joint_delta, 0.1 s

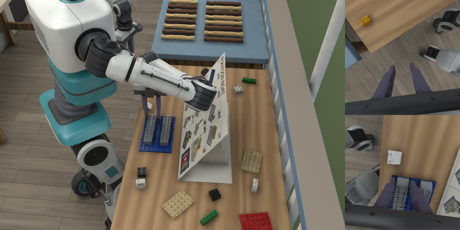R joints 62 37 -102 129 -123 86 -137, 249 -133 26, -4 -6 -100, 80 -60 0, 39. L joints 87 51 -113 131 71 -72 23, 309 190 84, 0 0 -100, -87 -50 0, 39. Torso joints 392. Base. Camera -216 -1065 1067, 36 60 -71, 85 -53 -1

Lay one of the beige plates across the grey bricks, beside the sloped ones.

R517503515522526518508506 L500500500500499500500500 B500500500
